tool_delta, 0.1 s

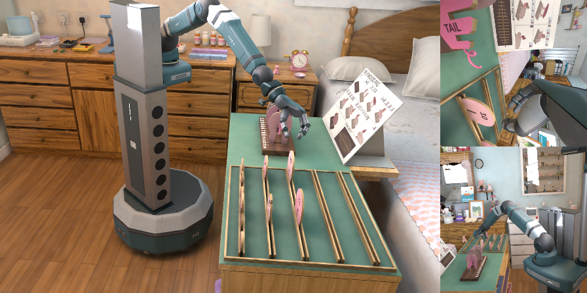R 268 543 1074, -5 68 -73, 100 1 -6, 24, tips 15 28 124, 21 66 126, 4 66 125. Base. Camera 706, 2 49 87, 100 -3 0

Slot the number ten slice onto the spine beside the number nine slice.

R522500522500500501501t500499500i500500500m500500500 B500500500
